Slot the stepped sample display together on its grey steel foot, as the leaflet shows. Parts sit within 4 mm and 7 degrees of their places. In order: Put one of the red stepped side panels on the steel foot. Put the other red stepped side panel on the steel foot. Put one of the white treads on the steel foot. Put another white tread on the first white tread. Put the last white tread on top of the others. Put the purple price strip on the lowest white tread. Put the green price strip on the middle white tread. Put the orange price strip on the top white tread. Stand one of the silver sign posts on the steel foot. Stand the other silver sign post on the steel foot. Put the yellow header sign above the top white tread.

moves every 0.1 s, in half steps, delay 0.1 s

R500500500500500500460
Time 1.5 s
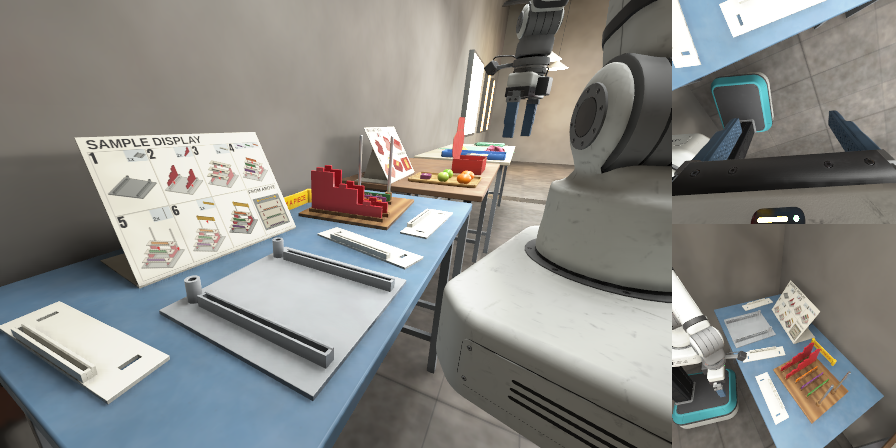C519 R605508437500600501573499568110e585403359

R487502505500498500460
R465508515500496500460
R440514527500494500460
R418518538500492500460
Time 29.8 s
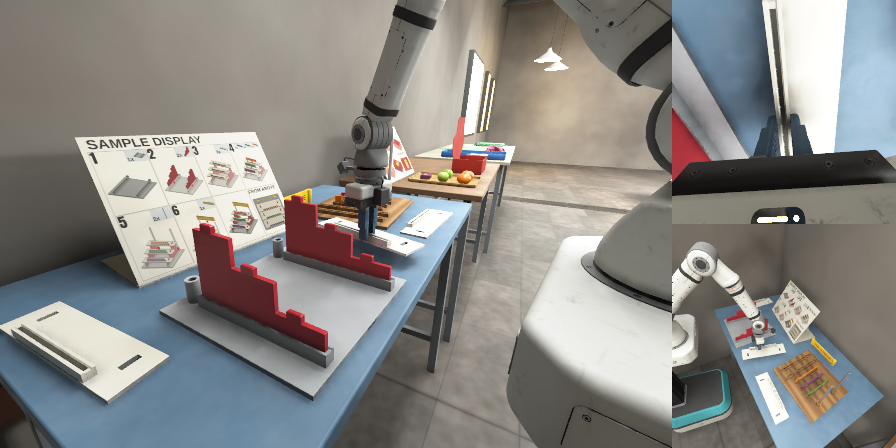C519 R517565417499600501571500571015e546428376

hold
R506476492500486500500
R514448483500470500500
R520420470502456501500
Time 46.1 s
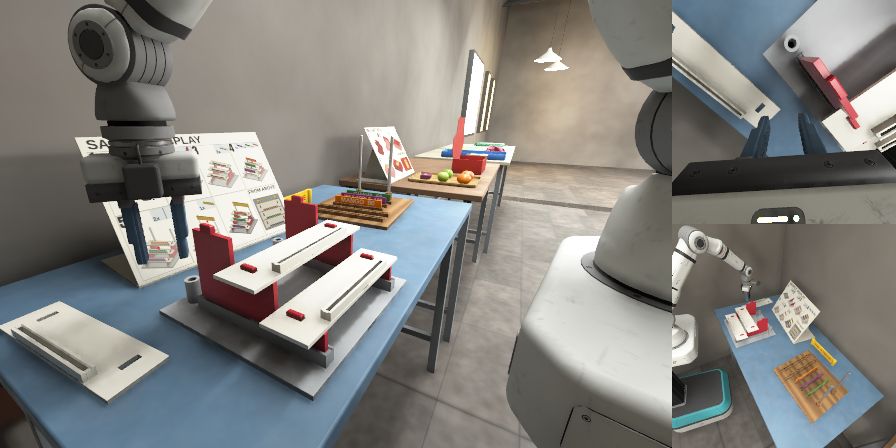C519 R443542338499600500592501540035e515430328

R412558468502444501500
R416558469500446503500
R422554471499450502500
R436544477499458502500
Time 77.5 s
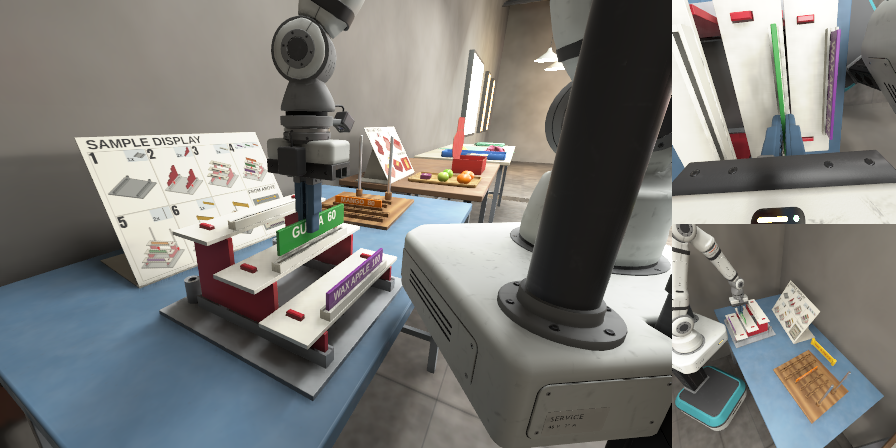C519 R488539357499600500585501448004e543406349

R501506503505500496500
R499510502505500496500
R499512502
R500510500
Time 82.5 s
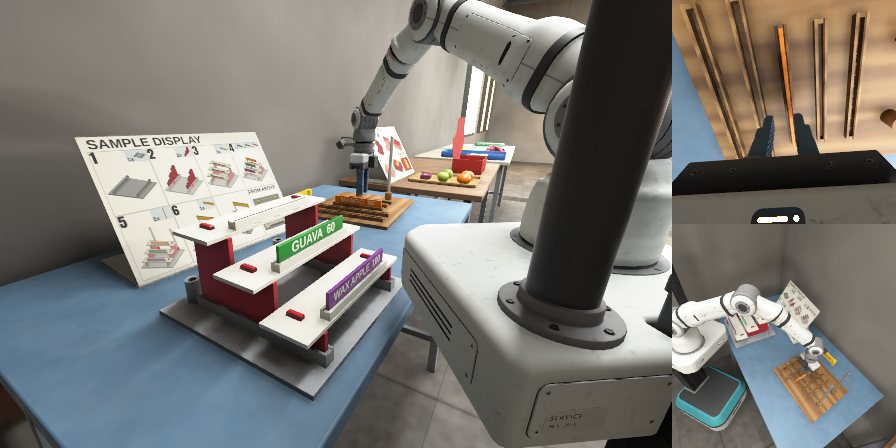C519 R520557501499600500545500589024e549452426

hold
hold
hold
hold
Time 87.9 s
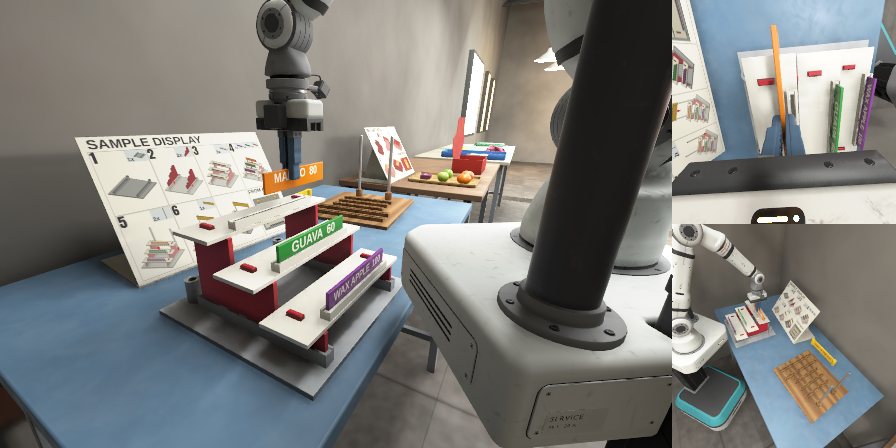C519 R477525384499600501585501448004e544407359

R468514421
R475510443
R487506470
hold
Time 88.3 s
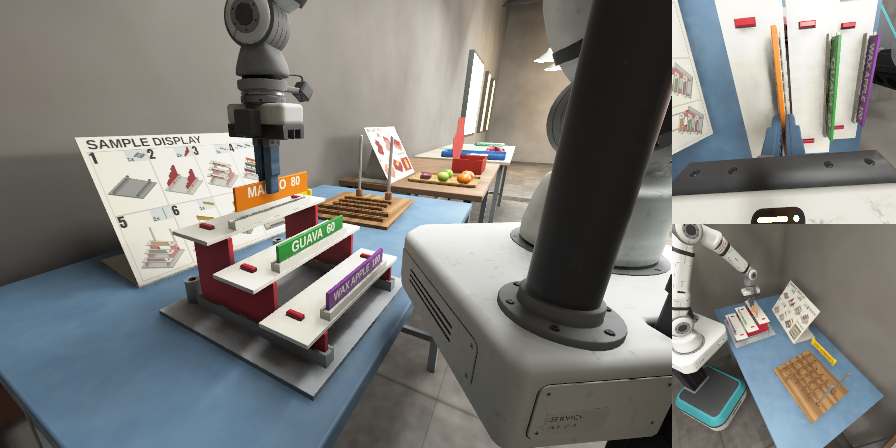C519 R471527369499600500585501448004e540408353

hold
hold
hold
R501502503504500498500
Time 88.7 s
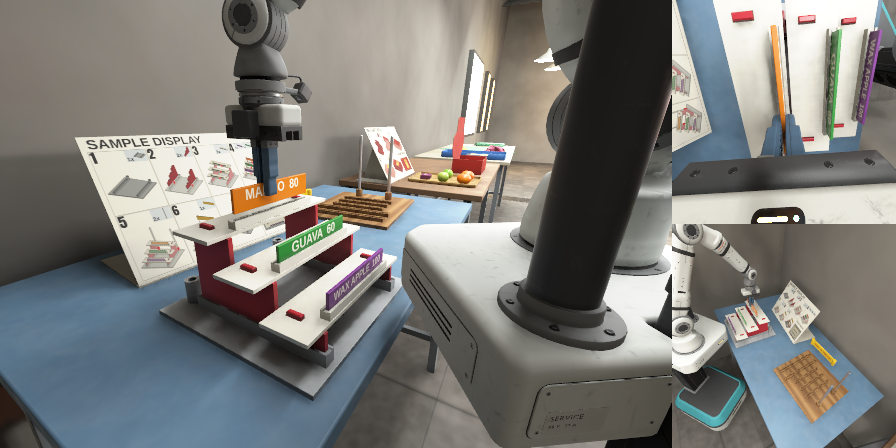C519 R471528368499600500585501448004e539408353

R501508506505500496500
R499510504504500498500
R499510502503500499500
R500510500
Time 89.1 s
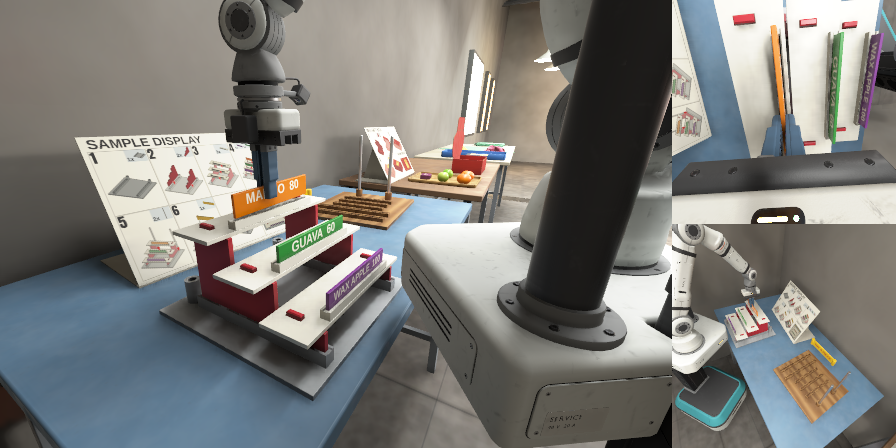C519 R471529369500600503585501448004e538408353

R499506497
R497504498
R497506498
R498510499
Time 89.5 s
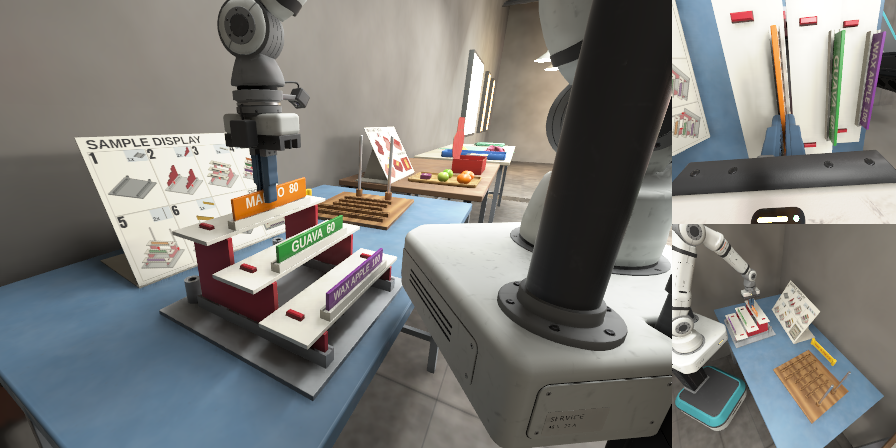C519 R471531368501600503585501448004e537409353

R499512502496500502500
R501510503495500504500
R501508503
R499504502499500502500
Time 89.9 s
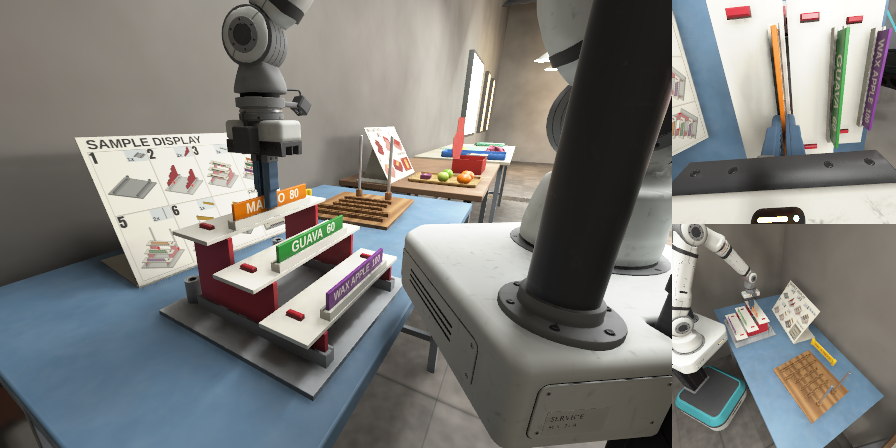C519 R471533369499600501585501448004e536410353

R499502502
hold
hold
R500500500500500500500
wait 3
R500500500500500500510
hold
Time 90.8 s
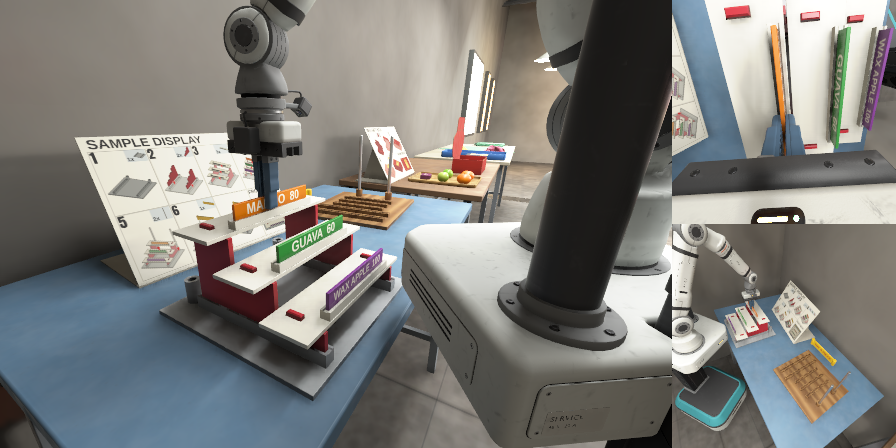C519 R471533369499600500585501448004e536410354

hold
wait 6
R502500501
hold
hold
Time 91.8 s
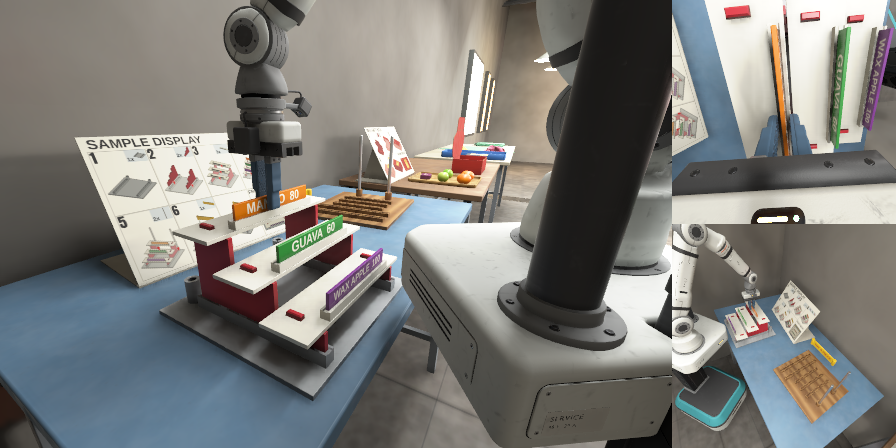C519 R471533369499600500585501448014e536410354

R500476500
R500456500
R500466500
R500488500
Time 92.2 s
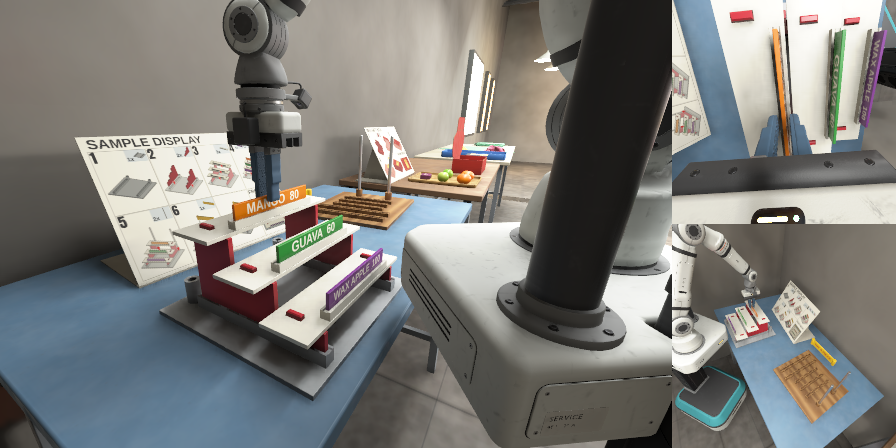C519 R471530369499600500585501448014e539408353

hold
hold
hold
R500490500e500490500
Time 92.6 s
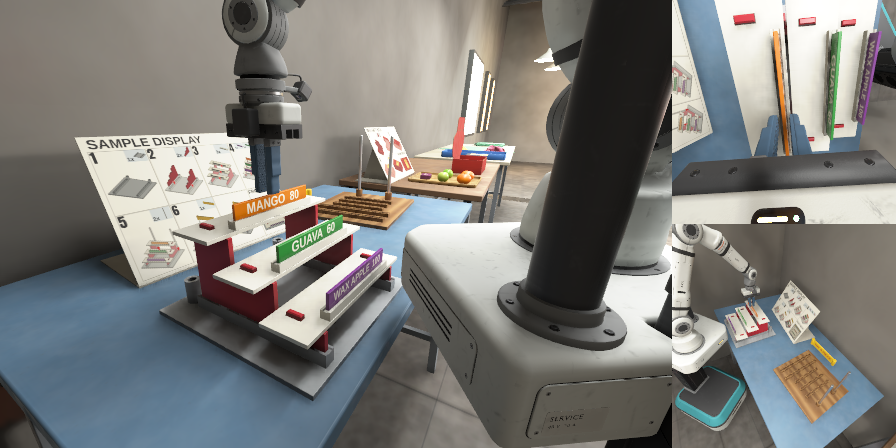C519 R471527369499600500585501448014e540408353

R500474500e500474500
R500458500e503460499
R500450500e506456499
R500452500e506456499
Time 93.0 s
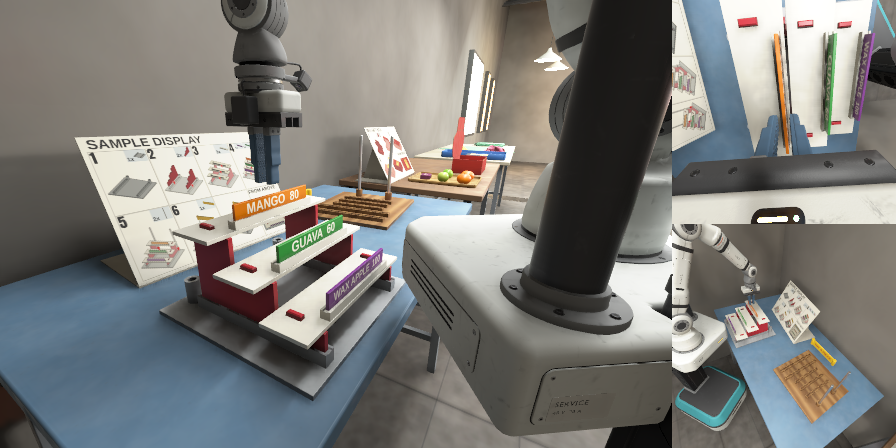C519 R471522369499600500585501448014e540403353

R500458500e502458501
R500462500e499460502
R500470500e494462501
Re493476503
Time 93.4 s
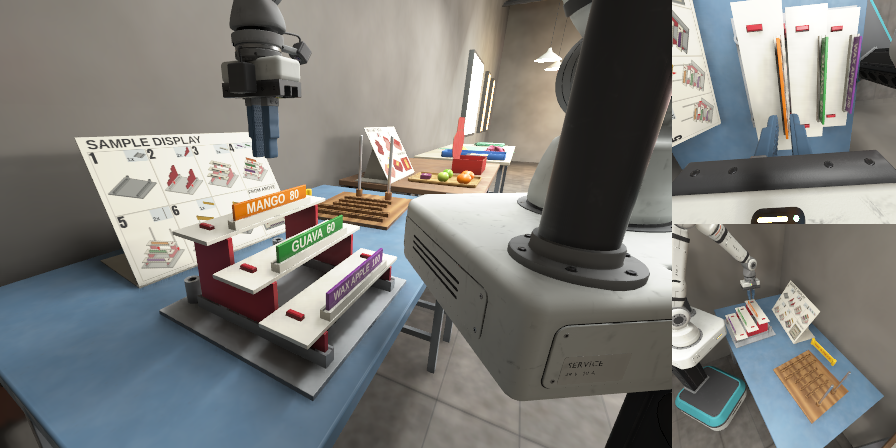C519 R471512369499600500585501448014e541394353

hold
hold
hold
hold
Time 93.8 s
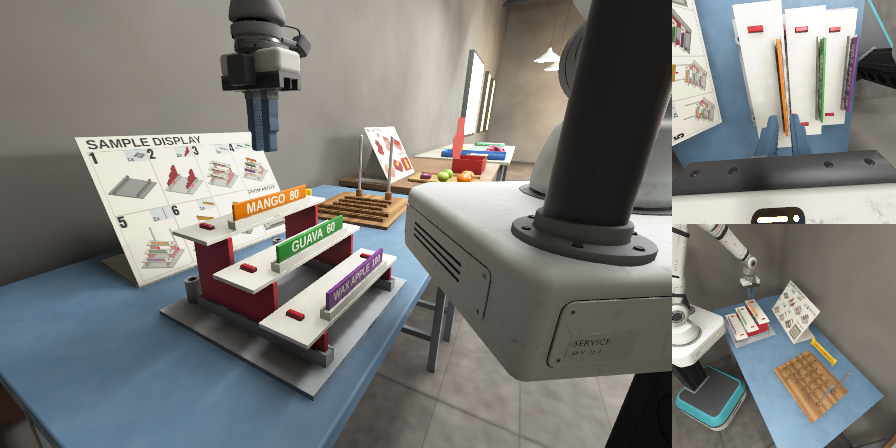C519 R471511369499600500585501448014e539391353

B500500499
B500500489
B500500471
B500500450
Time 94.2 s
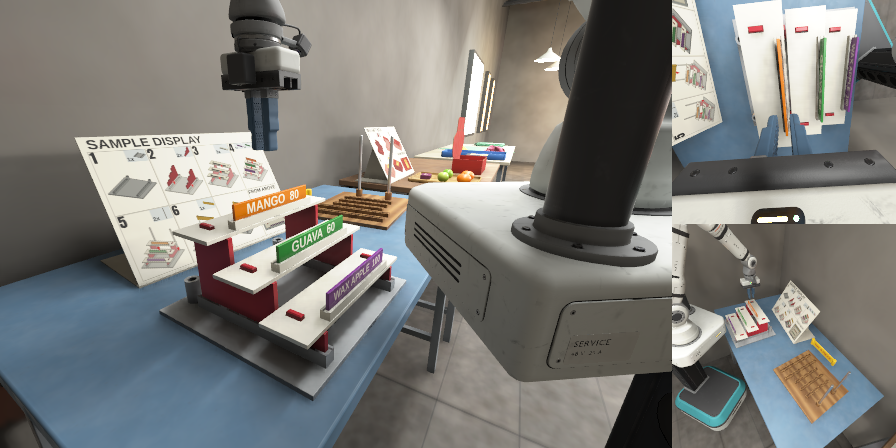C519 R471511369499600500585501448014e540391353

R502500504 B499500435
B499501430
B499500437
B499500452
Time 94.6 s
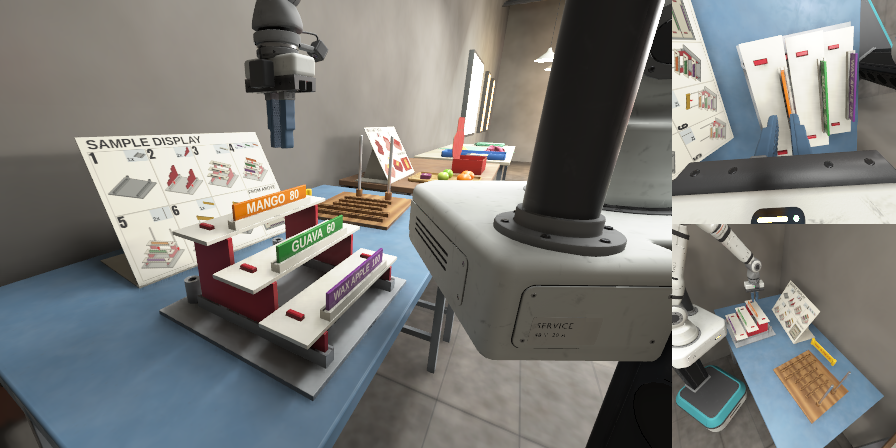C519 R476511380499600500580501440014e543391358

B503500472
B511500492
R498500499 B523500509
B533501524
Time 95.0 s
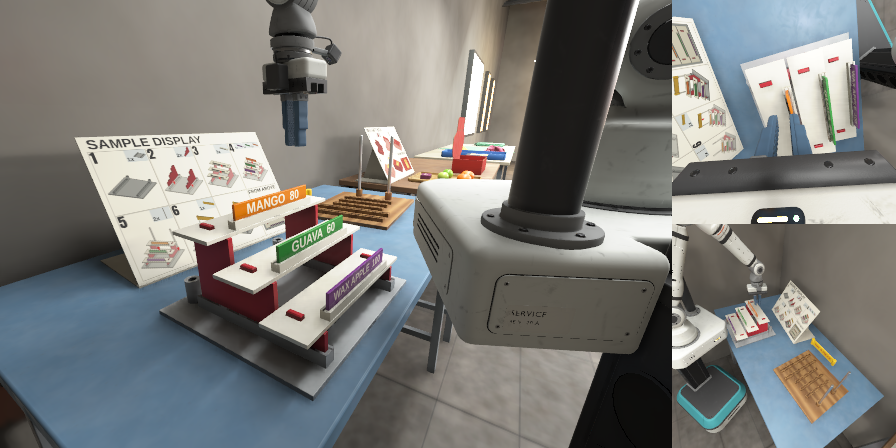C519 R480510388499600500575501434014e545391362

B540501539
R498500499 B545502549
B548503554
B548503554
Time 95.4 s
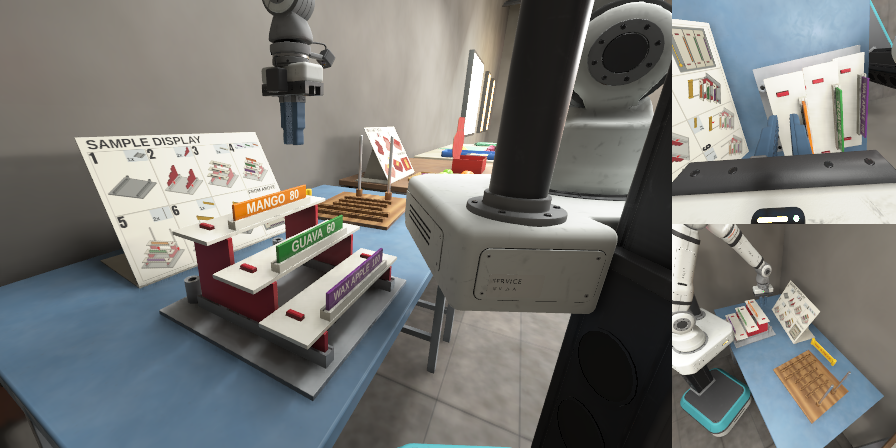C519 R477510398499600500579501439014e544391375

B543503551
B535503545
B526504532
B515505516
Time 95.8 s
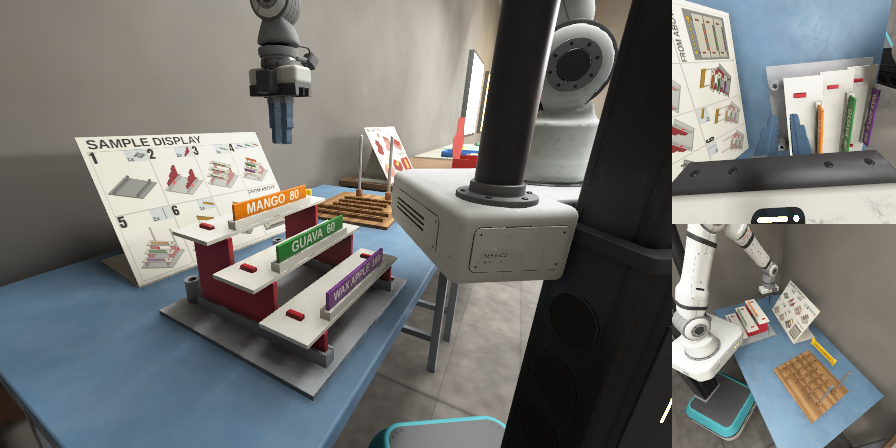C519 R471511403499600500586501449014e540391388

R499500502
hold
hold
hold
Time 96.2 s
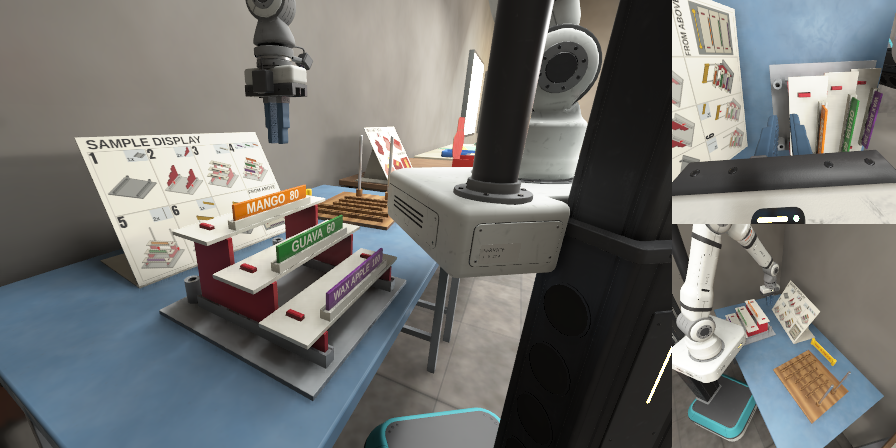C519 R470510403499600500588501452014e539391390

hold
hold
R509500521500500500517 B500500500
R518500550
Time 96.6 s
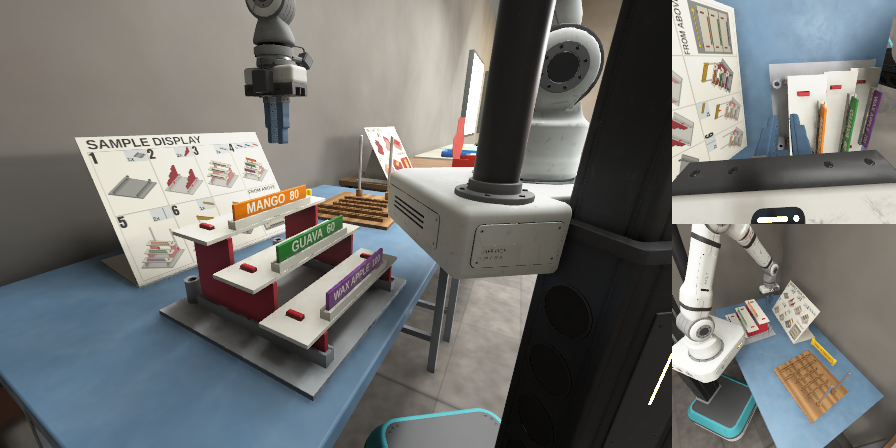C519 R470510403499600500588501452014e539391390

R529498578
R535498598500498500500
R540498608
R542498612
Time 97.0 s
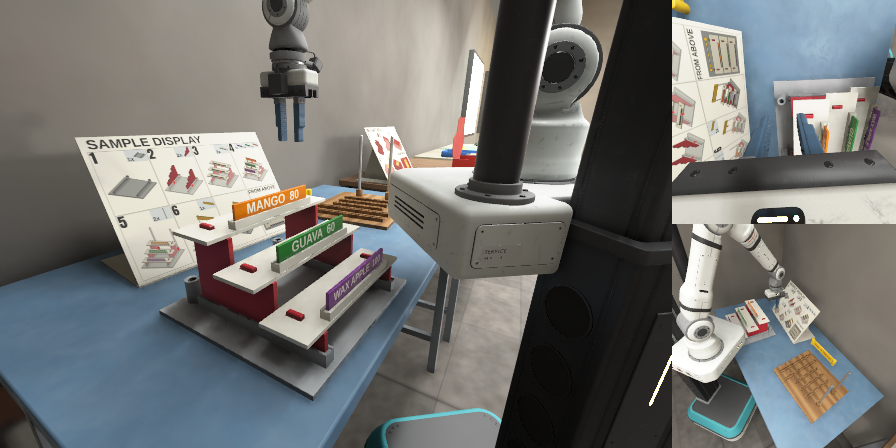C519 R475510418499600500588501452031e542390396

R542498612
R542498612501498498500
R541500614
R541500614
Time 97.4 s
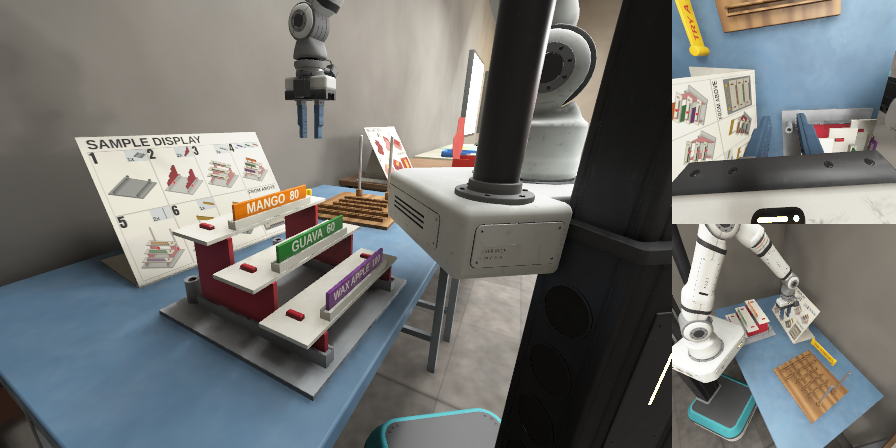C519 R484510442499600500588501453031e545391405

R541498614
R541498614
R541498614502498501500
R541500614
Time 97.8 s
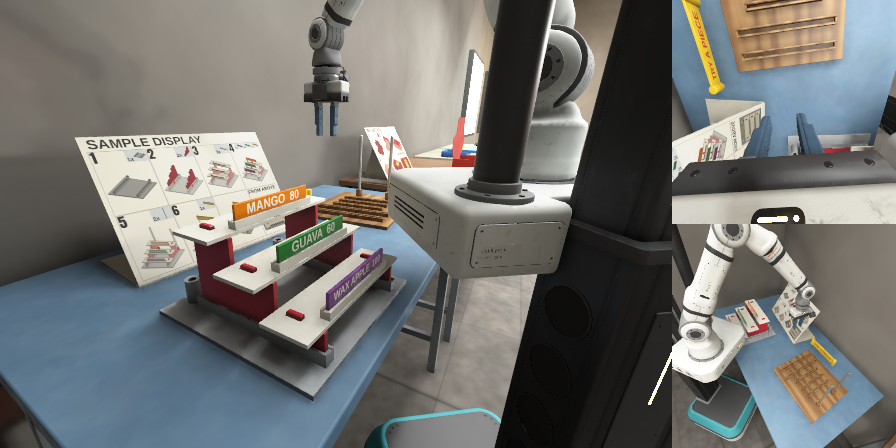C519 R492510464499600500588501453031e546394416

R542500612501498498500
R542498612
R541498614
R541498614
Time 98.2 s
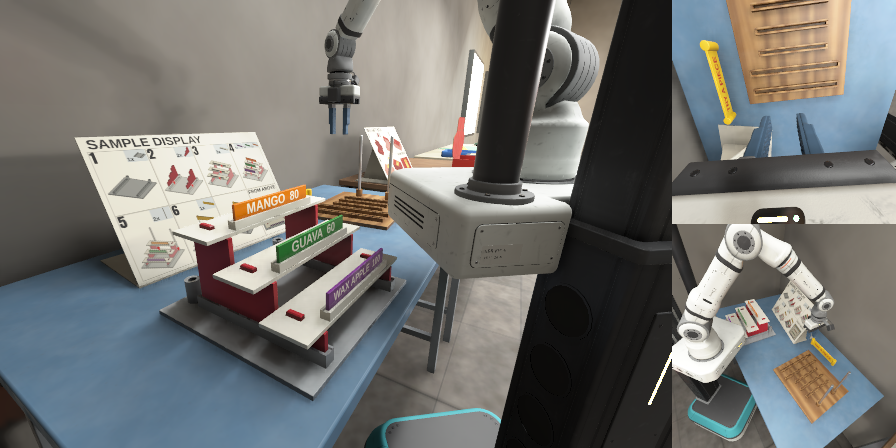C519 R501509491499600500589501455031e547400429

R542500612502498501500
R542500612
R541498614
R541498614501498498500
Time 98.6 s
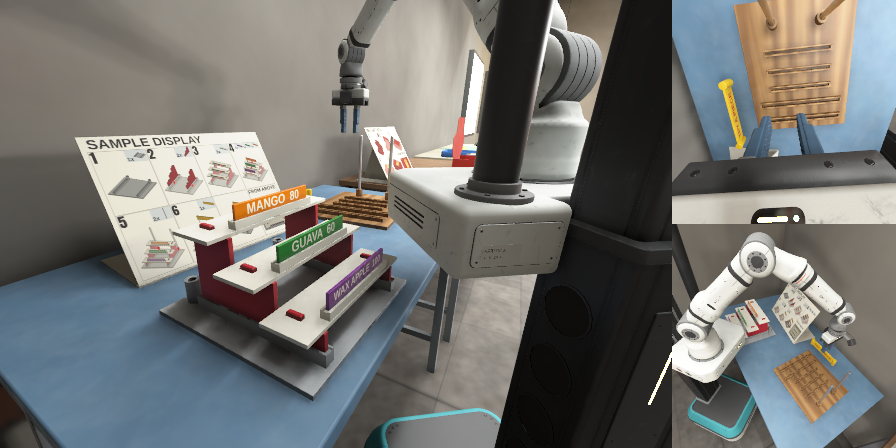C519 R510509516499600500590501455031e549408443

R540500611
R539500603
R530500584
R522500561
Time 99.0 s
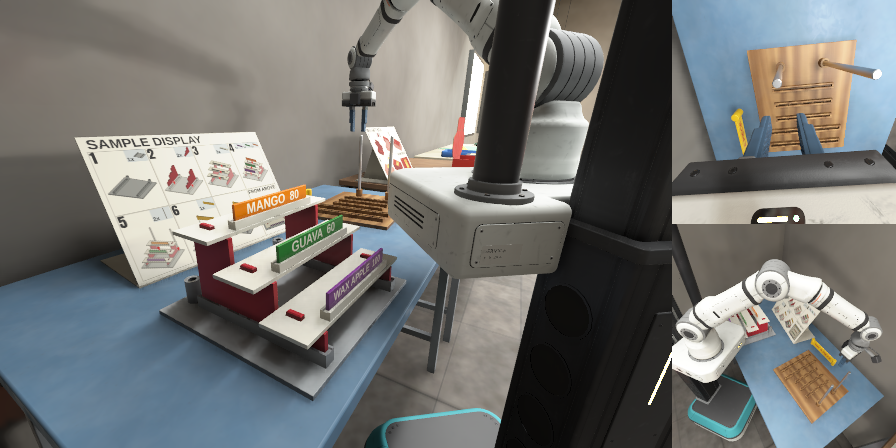C519 R519509540499600500590500456031e551422457

R512498531
hold
R500498500
hold
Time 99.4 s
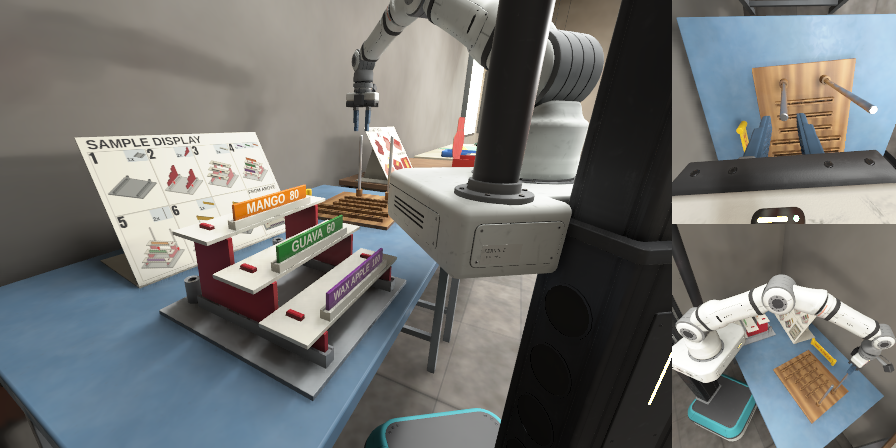C519 R522509548499600500590501456031e552429462

R498504499
R498520499
R498536499
R500550500
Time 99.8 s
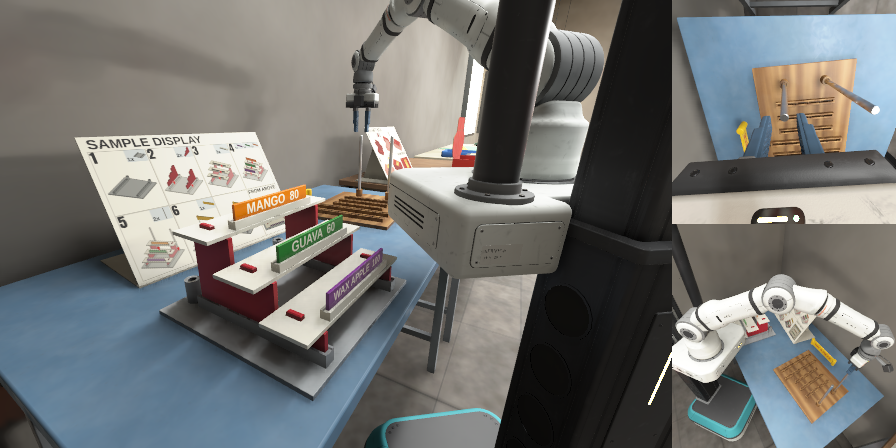C519 R522510548499600501590501456031e552429463

R500552500500500500491
R501544498
R500532497
R500518500
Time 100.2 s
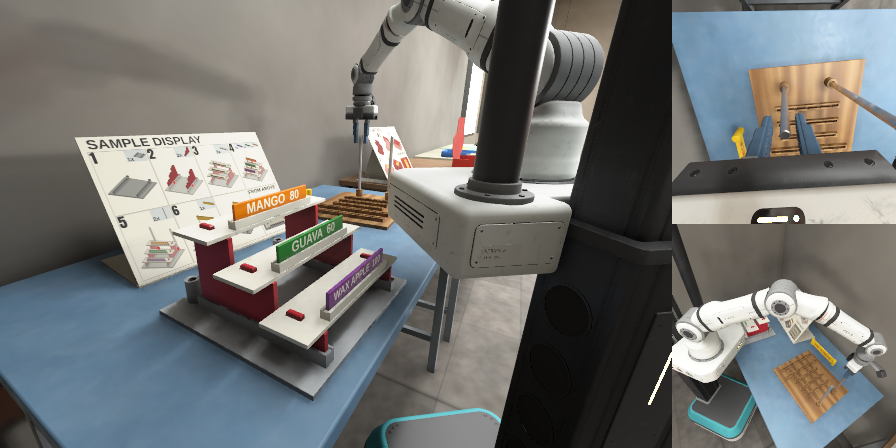C519 R522521548500600501590501456023e551433465

hold
hold
R501498498502500501478
hold
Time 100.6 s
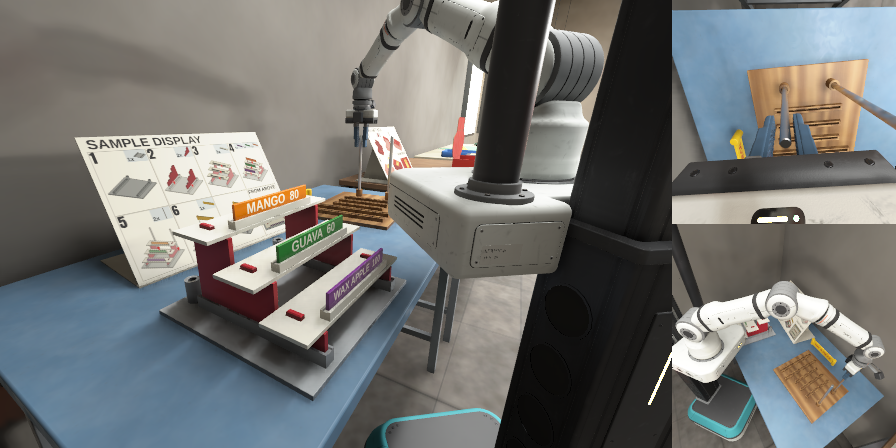C519 R522523548500600501590501456022e551434465

hold
hold
R500496500
R498486499
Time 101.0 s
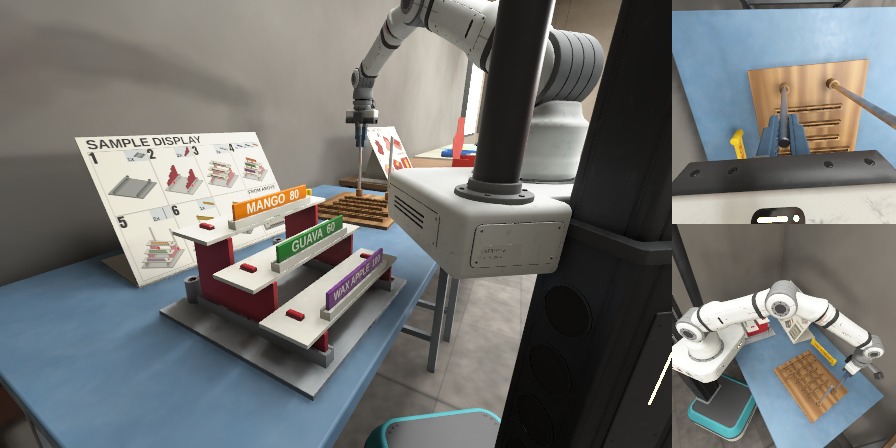C519 R522523548499600501590501456011e552433465

R498470499
R500454500
R500444500500500500500
R501440498
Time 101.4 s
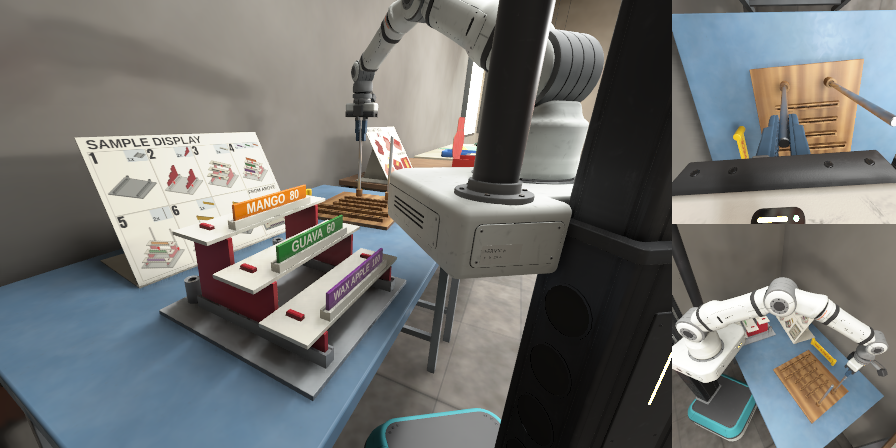C519 R522516548499600501590501456011e552431464

R501446498
R501466498
R500488500
hold
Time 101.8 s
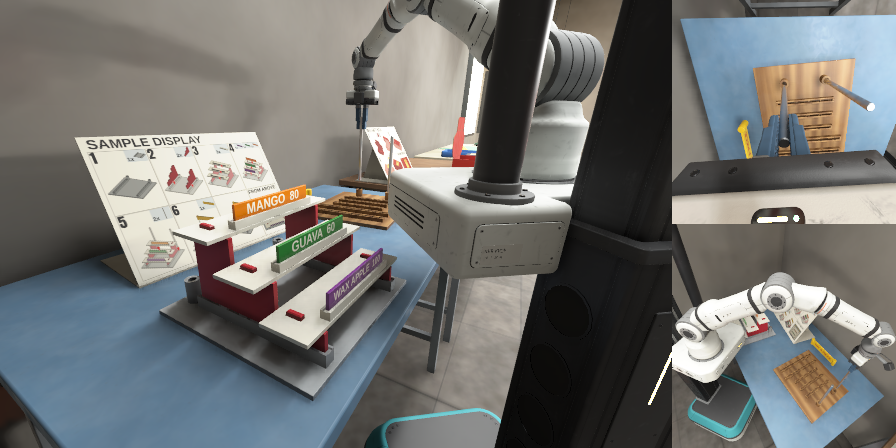C519 R522507548499600501590501456011e553428462

hold
R489498477
R478498452
R467498424
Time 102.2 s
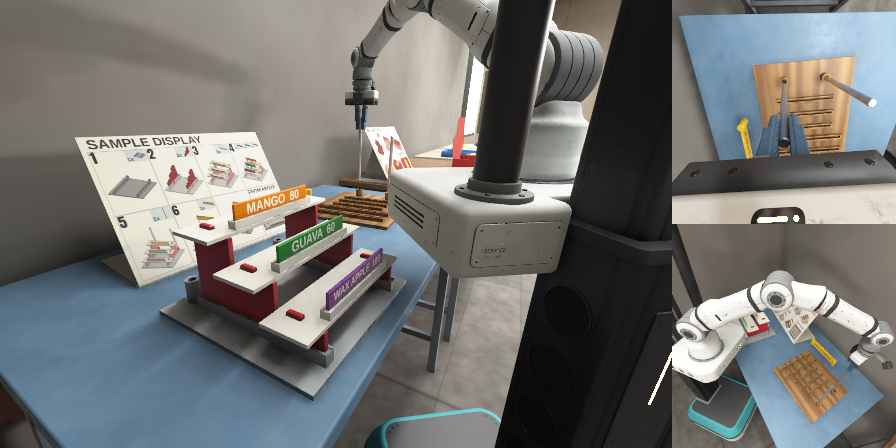C519 R520507545499600501590501456011e552426461

R458498405500502500500
R453498394
R451498390498502499500
R451498390
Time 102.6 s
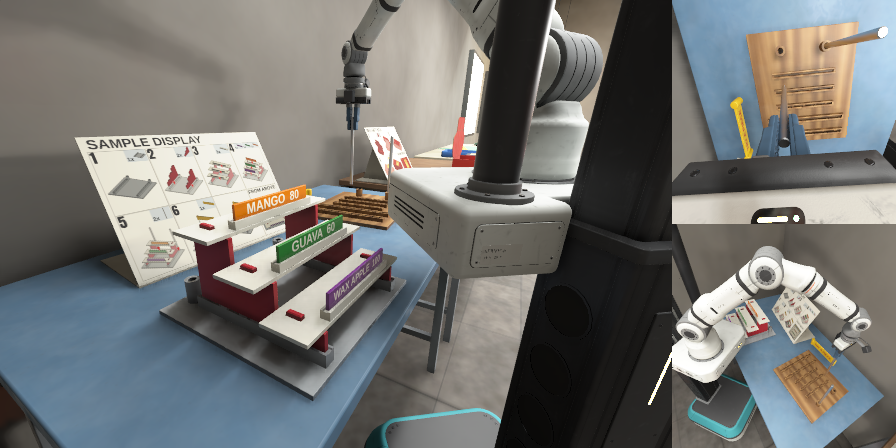C519 R511507524499600502589501455011e550414449

R450498392
R450498392499502502500
R451500390
R453500391
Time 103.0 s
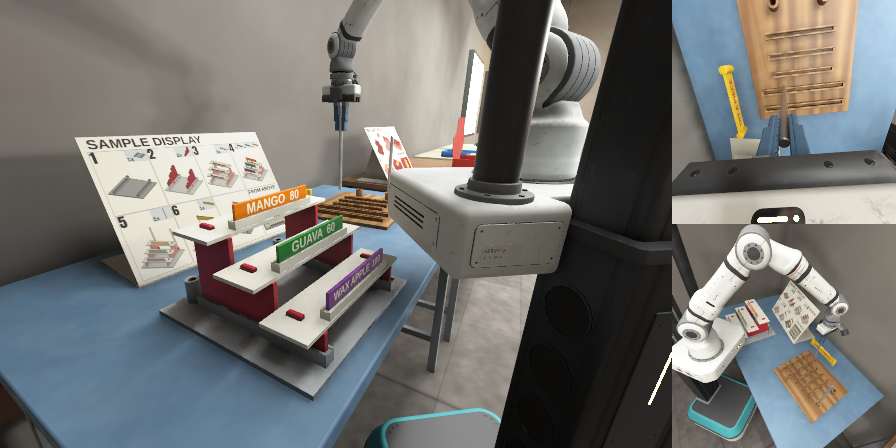C519 R501507501499600501589501454011e546404435

R452498393498502499500
R450498392
R451500390500502500500
R451500390
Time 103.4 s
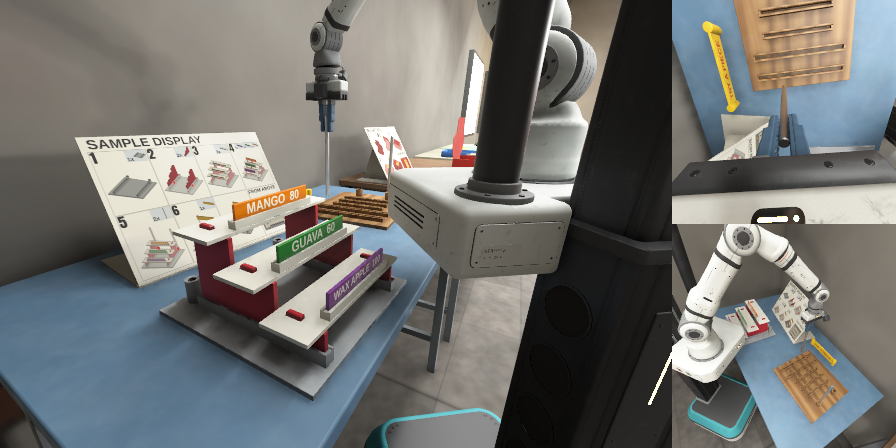C519 R490508477500600501588501453011e544398423

R450498392499502502500
R450498392
R452500393
R452500393500502500500
